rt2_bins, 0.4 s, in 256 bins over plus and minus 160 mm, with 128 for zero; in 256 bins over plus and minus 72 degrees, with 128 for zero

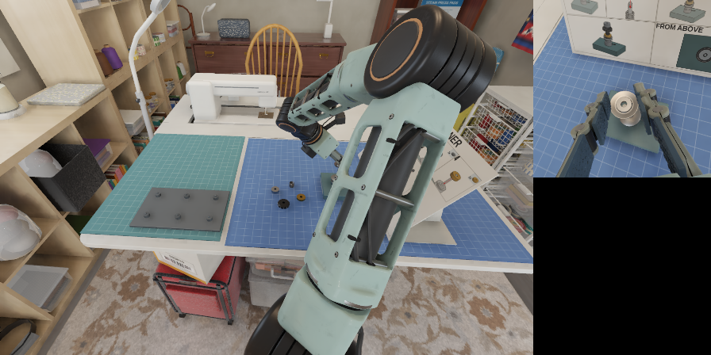R 348 -485 133, -14 -68 -72, -98 20 0, 34. Base. Camera -13 85 615, 60 -45 -66, -60 -80 0

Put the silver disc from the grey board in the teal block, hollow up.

0 128 128 120 129 128 128 202 128 128 128
